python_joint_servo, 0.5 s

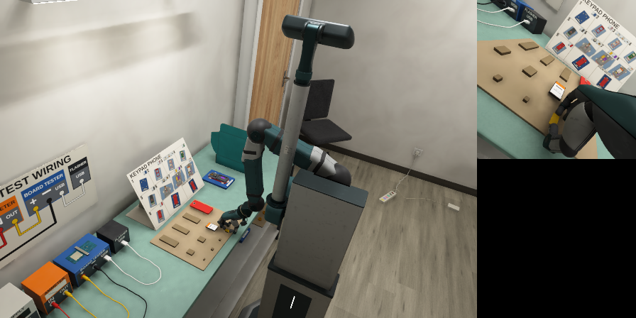R joints -96 64 127 -47 11, -3 398 7, -11 -2 -99, 5 100 -2, 10, tips 17 28 106, 18 63 107, 6 43 73. Torso joints 790. Base. Camera -1012 -59 1150, 77 34 -55, 45 -89 9
arm.servo_j([-1.674, 1.113, 2.223, -0.828, 0.187])
arm.gripper.move(0.010)
arm.move_thumb(0.017, 0.028, 0.106)
arm.move_index(0.018, 0.063, 0.107)
arm.move_middle(0.006, 0.043, 0.073)
torso.move(0.790)
base.move(0.000, 0.000, 0.000)

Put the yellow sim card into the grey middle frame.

arm.servo_j([-1.653, 1.090, 2.243, -0.824, 0.187])
arm.gripper.move(0.005)
arm.move_thumb(0.018, 0.032, 0.105)
arm.move_index(0.018, 0.060, 0.107)
arm.move_middle(0.006, 0.043, 0.067)
